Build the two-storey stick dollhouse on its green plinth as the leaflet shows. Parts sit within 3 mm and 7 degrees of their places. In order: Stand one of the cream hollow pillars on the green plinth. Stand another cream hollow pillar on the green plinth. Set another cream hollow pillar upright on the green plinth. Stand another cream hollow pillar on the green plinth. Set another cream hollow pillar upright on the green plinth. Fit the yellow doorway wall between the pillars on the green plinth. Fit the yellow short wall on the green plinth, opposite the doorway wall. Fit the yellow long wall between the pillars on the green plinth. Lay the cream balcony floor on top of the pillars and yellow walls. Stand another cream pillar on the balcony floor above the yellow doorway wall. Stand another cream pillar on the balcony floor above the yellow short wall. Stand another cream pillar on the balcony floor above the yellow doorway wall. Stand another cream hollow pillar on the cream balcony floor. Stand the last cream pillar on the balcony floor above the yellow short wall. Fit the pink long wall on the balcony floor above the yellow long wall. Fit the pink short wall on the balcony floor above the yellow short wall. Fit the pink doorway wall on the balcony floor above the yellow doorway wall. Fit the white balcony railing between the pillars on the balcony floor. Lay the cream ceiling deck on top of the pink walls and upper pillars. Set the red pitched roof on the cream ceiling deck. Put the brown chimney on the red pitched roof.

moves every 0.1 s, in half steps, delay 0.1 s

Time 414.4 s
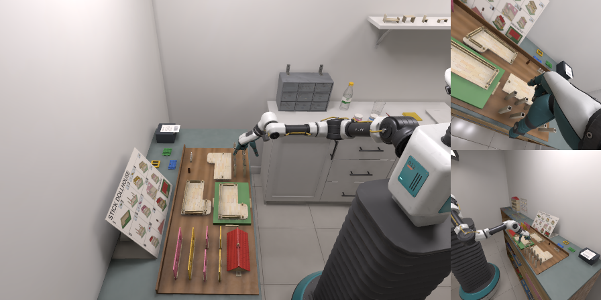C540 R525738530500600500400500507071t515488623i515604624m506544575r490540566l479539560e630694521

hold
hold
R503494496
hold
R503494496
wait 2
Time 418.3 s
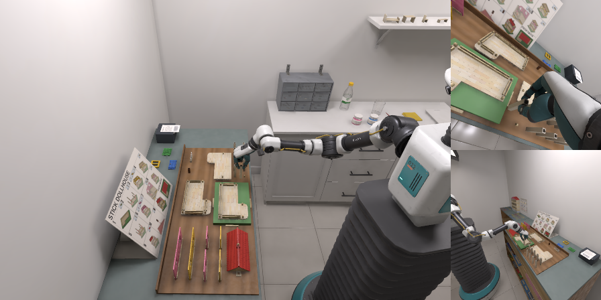C540 R516745510500600500400500508002t515533624i516556625m506544566r490541558l479540554e619709501

R459486402m500501498r499501499l500501499
R459498402500498500500
R459502402500498500500
R460504400501498502500
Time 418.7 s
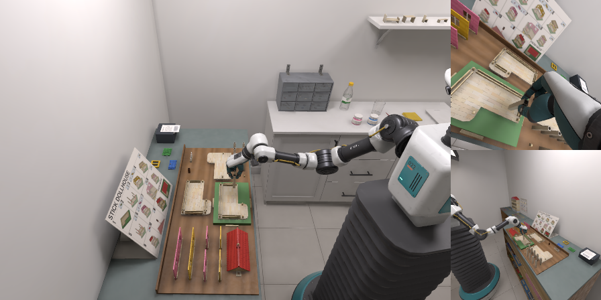C540 R508744492500600500400500506002t515533624i516556625m506545565r490542558l478541553e611713486

R460502401
R460500401
R461498403
R465498412
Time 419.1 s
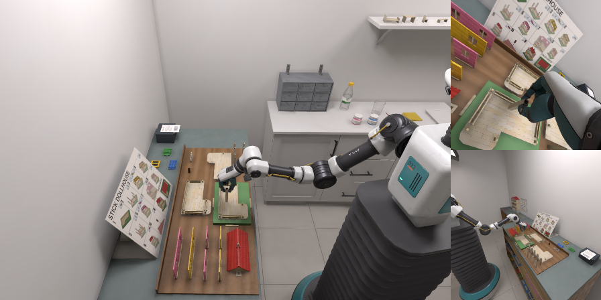C540 R499745472499600500400499506002t515533624i516556625m506545565r490542558l478541553e602714467

R471498425
R482502447
R490508469
R499510487
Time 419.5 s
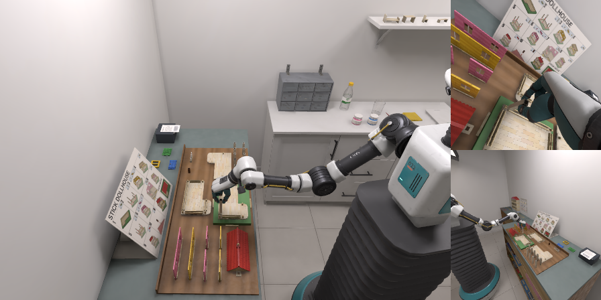C540 R493746458499600501400499506002t515533624i516556625m506545565r490542558l478541553e597710454

hold
hold
R502496499
hold
R500496500500502500500
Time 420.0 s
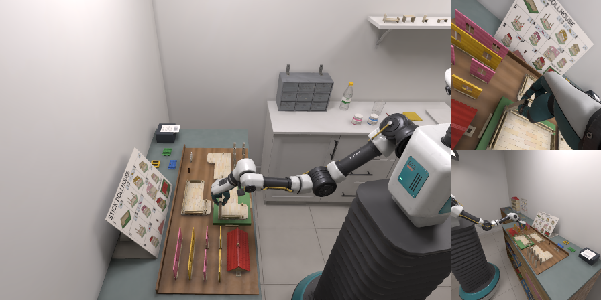C540 R493747457499600500400499506002t515533624i516556625m506545565r490542558l478541553e596710453

R498496501
R496500500499502498500
R499504498
R502508499
